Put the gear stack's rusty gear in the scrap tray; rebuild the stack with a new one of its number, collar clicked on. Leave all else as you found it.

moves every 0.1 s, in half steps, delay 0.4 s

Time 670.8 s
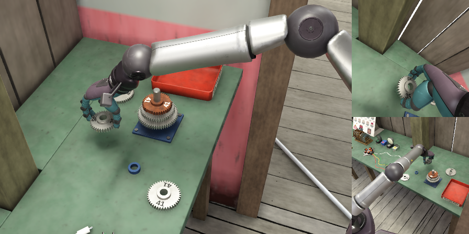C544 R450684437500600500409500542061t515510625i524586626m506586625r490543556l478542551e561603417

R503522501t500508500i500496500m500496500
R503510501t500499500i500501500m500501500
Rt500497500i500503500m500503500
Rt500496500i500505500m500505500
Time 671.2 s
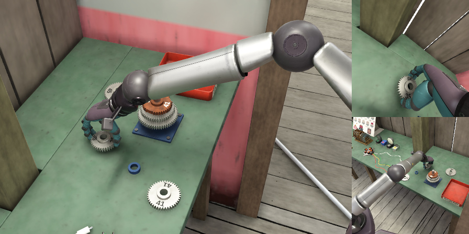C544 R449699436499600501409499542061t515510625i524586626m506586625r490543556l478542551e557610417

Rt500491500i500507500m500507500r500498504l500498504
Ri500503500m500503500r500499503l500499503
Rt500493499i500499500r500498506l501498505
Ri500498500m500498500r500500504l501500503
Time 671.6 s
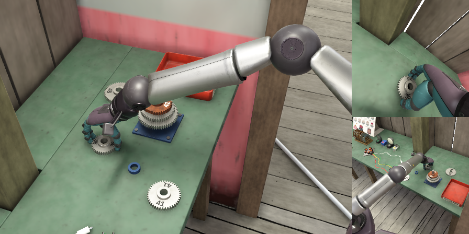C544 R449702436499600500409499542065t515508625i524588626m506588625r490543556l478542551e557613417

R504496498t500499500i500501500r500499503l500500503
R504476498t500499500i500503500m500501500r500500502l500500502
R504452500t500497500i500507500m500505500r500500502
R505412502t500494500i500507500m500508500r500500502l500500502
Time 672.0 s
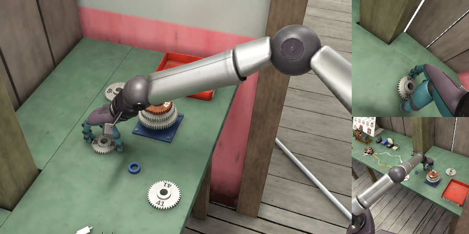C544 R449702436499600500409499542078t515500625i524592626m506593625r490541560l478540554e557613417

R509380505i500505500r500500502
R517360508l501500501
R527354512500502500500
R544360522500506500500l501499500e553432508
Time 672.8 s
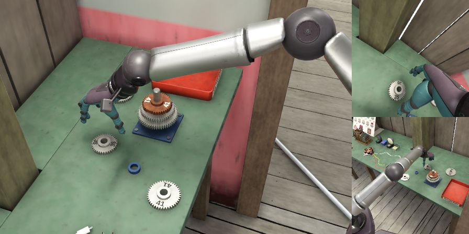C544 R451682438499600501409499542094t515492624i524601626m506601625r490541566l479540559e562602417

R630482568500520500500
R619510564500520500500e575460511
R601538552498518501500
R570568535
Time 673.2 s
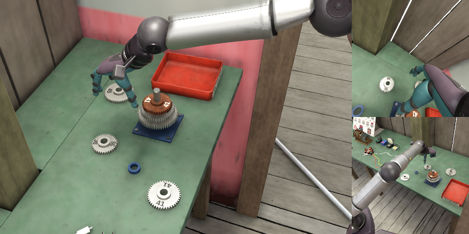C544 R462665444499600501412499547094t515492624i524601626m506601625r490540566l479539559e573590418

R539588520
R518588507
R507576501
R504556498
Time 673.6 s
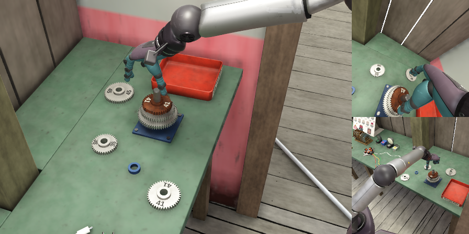C544 R480665454499600501417498556094t515492624i524601626m506601625r490540566l479539559e586581420

R504538498t500506500i500495500m500494500
R502524499t500512500i500489500m500488500
R502512499t500511500i500490499m500488500
Rt500510499i500491499m500494500
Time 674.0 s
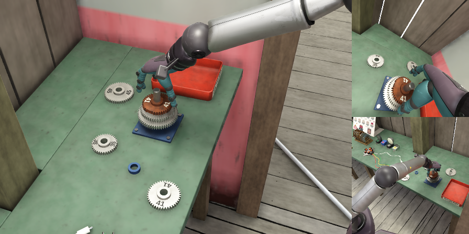C544 R485678456499600500419499558094t515492624i524601626m506601625r490540566l479539559e585584421

Rt500506501i500500501m500497500
Rt501519501i499494502m500491500r500501498l500501498
Rt501532498i499486501m500484498r500500497l500500497
Rt502532497i499485500m500483498r500500497l501500497
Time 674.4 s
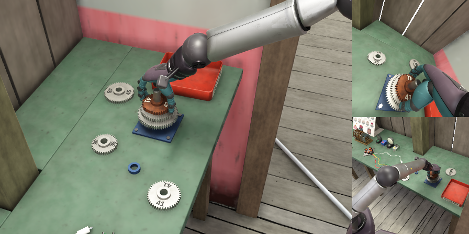C544 R485683456499600500419499558075t515502624i524592625m506592625r490540566l479539559e583585421

Rt502533496i499484500m500481498r500500497l501501497
Ri499484500r500500497l501501498
Rr500500497l500500498
Rr500500497l500500498
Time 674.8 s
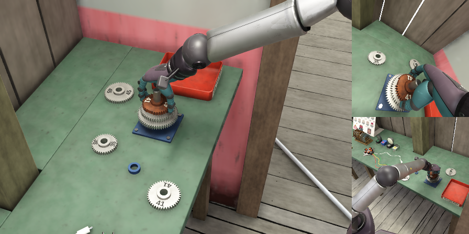C544 R485683456499600501419499558073t515504625i524592626m506592625r490540564l479539558e583585421

hold
R502496499m499482498r500501498l500501498
R502482499
R502466499
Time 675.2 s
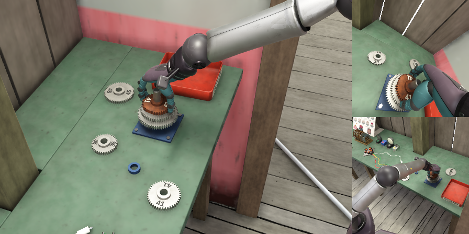C544 R485684456499600500419499558072t515504625i524591626m507592625r490540560l479540554e583585421

R502448499r499501499l500501499
R502430499e520486500
R502418499e523484499
R502408499r500501499e522486499
R502408499e519486498
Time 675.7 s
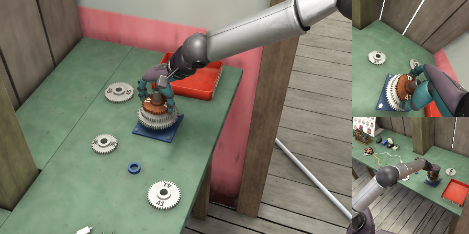C544 R485683456499600500419499558072t515504625i524591626m506592625r491541557l479541552e583585421

R504412505
R514422522500504500500
R525438548500510500500
R540472583499516498500
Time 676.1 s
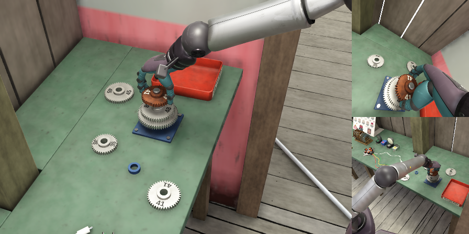C544 R485674456499600500419499558072t516504625i523591626m506592625r490542556l478542551e587582421

R552488611500520500500
R559500627500522500500
R565502635500524500500e519538544
R565510635500524500500
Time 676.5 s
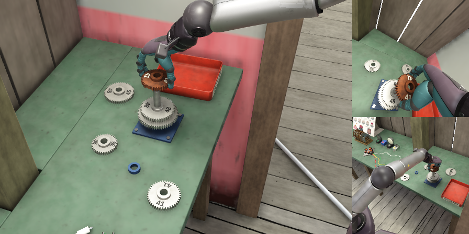C544 R486662458499600501420499560072t516504625i523591626m506591625r490542556l478542551e591579420

R564522634500522500500t500533496r500501500
R558548621502520499500
R549574605502518499500
R539602581502514499500
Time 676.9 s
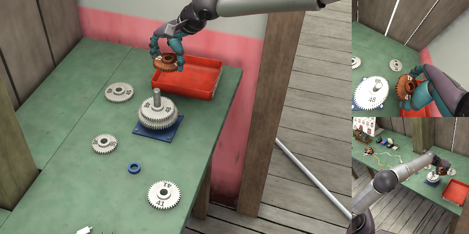C544 R493662476499600500427499568072t516504625i523591626m506591625r490542556l478542551e594582424

R530618559
R520624537501506502500e481574537
R513620520
R508602509
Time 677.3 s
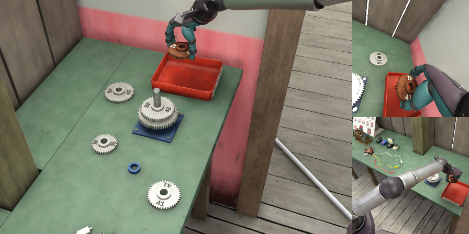C544 R502669496500600500435500576072t515504625i523591626m506592625r490543556l478542551e595590431

R503580503
R502554499
R501538497t501525498i499488500m500486498
R501522497t500508500i500496500m500495500
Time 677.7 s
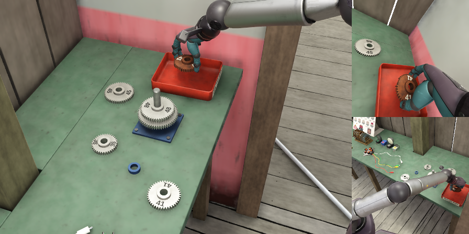C544 R506688504499600501438499579072t515504625i523591626m506592625r490543556l478542551e593600436

Rt500499500i500501500m500501500
R502502499t500497500i500504500m500503500
Rt500497500i500504500m500505500
Ri500503500
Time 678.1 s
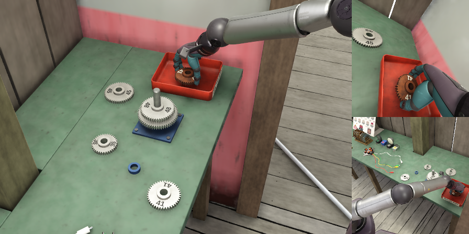C544 R506699504499600501439499579072t515504625i523591626m506592625r490543556l478542551e590605438

Rt500498500i500499500
Ri500499500
hold
R501494497t500495500i500503500m500503500r500499502l500499501
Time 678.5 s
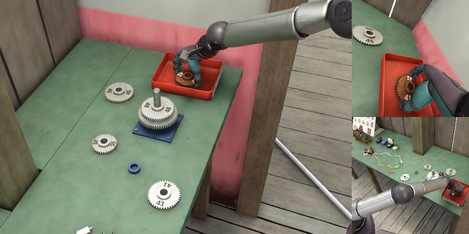C544 R506701504499600501439499579079t515500625i523595626m506595625r490543556l478542551e590606438

R501476497t500494500i500504500r500497503l500499503
R501450497t500493499i500504500m500505500r500498506l500499503
R501410497t500497500i500503500m500502500r500499505l501499506
R502378495r500499504l501499504e523454488
R499358487t500501500r500500502l500500503e527446482
R498352475500498500500r500500502l500500502
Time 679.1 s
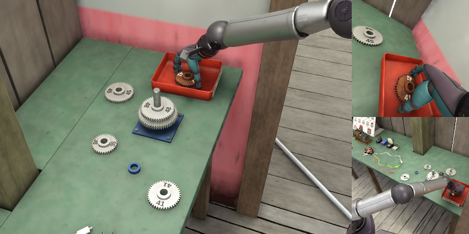C544 R506700504499600501439499579090t515494625i524598626m506599625r490541559l478541553e590606438

R495358452499494498500r500500502
R491372428499490498500r500500502
R486404397500486500500
R485440374500484500500
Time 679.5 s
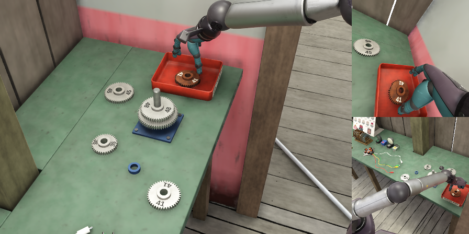C544 R506683504499600501439499579093t515493624i524601626m506601625r490540564l478540558e593599436

R482470357500482500500e514438451
R481486349500480500500
R480494347498478501500
R479496346498476501500
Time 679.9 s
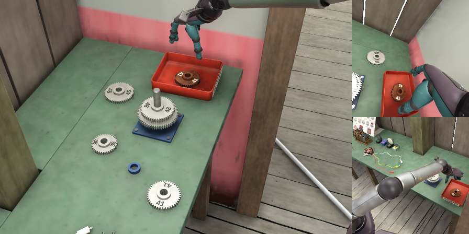C544 R504664492499600501435499576093t515493624i524601626m506601625r490540566l479540559e597587430

R481496345499476498500
R482496347499476498500
R482498347499474498500
R482498347498474501500e491472458
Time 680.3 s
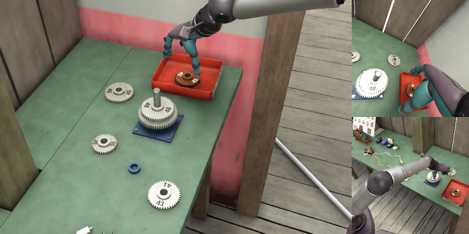C544 R501662470499600501427498568093t515493624i524601626m506601625r490540566l479540559e599577421

R480498347498472501500e491478463
R482496347498472501500e489480464
R482496347500470500500e484484463
R483502348500470500500
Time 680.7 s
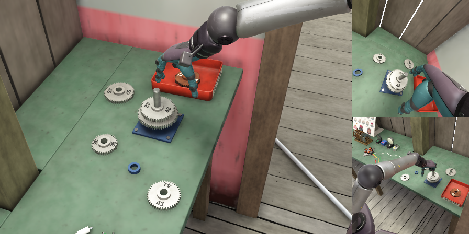C544 R498662446500600501419499558093t515493624i524601626m506601625r490540566l479540559e599570412

R483518353500470500500
R482542362500472500500
R485574384498476501500
R488600407498480501500
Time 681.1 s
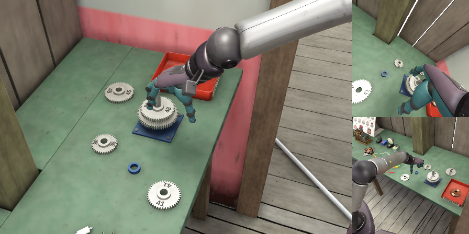C544 R494662423499600501411499545093t515493624i524601626m506601625r490540566l479540559e598566406

R495616437498486501500e406528464
R500618459
R503600477499494498500
R503576488
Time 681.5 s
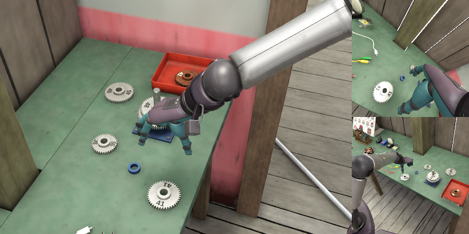C544 R491670402499600501405499532093t515493624i524601626m506601625r490540566l479540559e592565400

R502544495500498500500
hold
hold
hold
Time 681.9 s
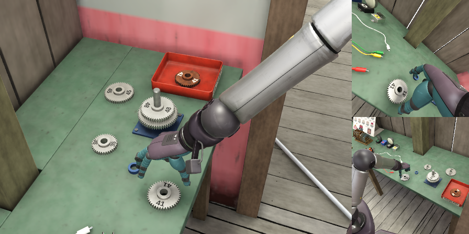C544 R490688396499600500404499527093t515493624i524601626m506601625r490540566l479540559e579569394

hold
hold
R500510500
R498528501
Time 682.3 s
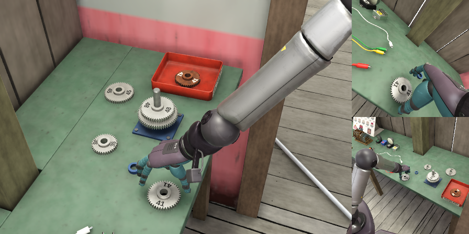C544 R490692395499600500404499527093t515493624i524601626m506601625r490540566l479540559e575571394

R497540499
R497542499
R497534499
R500526500t500506500i500496500m500494500
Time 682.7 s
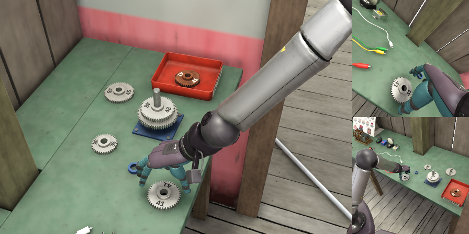C544 R490693395499600500404499527093t515493624i524601626m506601625r490540566l479540559e574571394

R500516500t500512500i500490500m500488500
R503508501t500512500i500490499m500488500
R502502499t500501500i500491499m500495500
Rt500502500i500502500m500499500
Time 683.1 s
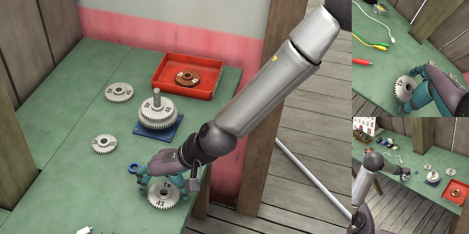C544 R490700395499600500404499527092t515494624i524600626m506601625r490540566l479540559e571577400

Rt501514501i500498501m500495500r500500499l500500499
Rt501527499i499492501m500490499r500500497l500500497
Rt502533497i499486500m500485498
Rr500500497l501501498
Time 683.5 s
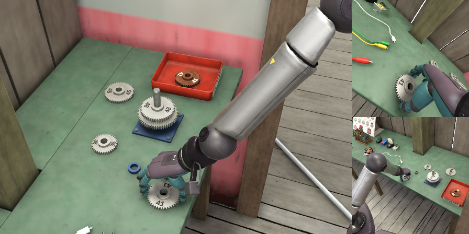C544 R490702395499600501404499527076t515500624i524591625m506592625r490540566l479540559e570579403

Rt502531497i499486500m500484498r500500497l501501498
Rr500500497l501501498
R501496502r500500497l500500498
R501482502t502532497r500500497l500500498
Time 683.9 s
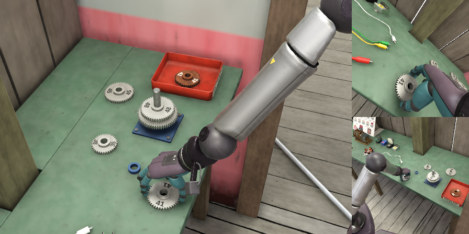C544 R490702395499600500404499527073t515503624i524591626m506591625r490540563l478540556e570579402

R501462502
R501430502r500501498l500501498
R502402504e532440434
R501378508501502502500e553440456
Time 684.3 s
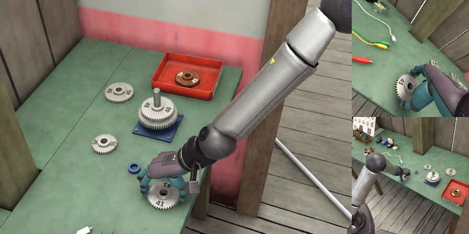C544 R490702395499600500404499527072t515503624i524591626m506591625r490540560l479541554e570579402

R498364516500504500500r499501499l500500499e570450492
R497358529500506500500e583466525
R498358546498508501500e582478539
R499372568498512501500r500502499e570488542
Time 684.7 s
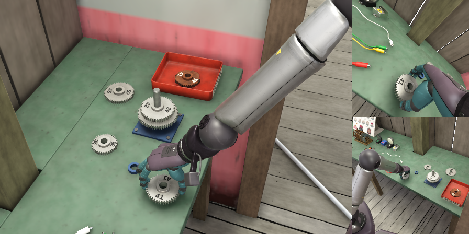C544 R490693395499600501404499527072t515504624i524591626m506591625r491541557l479542552e573573396

R496392593498518501500e551498543
R494422618499522498500
R492452634500524500500
R493474645500524500500
